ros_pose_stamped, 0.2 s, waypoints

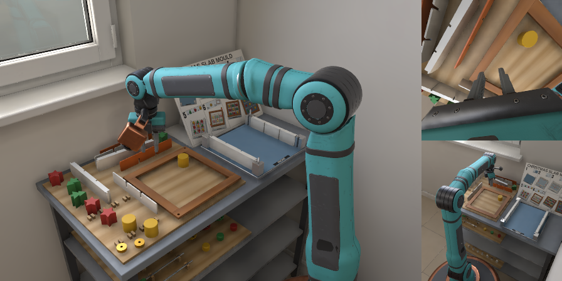R 685 -146 110, 0 -1 -100, -90 -43 1, 31. Camera 114 743 753, 32 -80 -51, -93 -38 1
pose: {position: {x: 0.6853, y: -0.1461, z: 0.1103}, orientation: {x: 0.845, y: -0.535, z: 0.001, w: 0.004}}
gripper: {position: 0.0305}

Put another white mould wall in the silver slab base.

pose: {position: {x: 0.7381, y: -0.0804, z: 0.1103}, orientation: {x: 0.931, y: -0.366, z: -0.001, w: -0.001}}
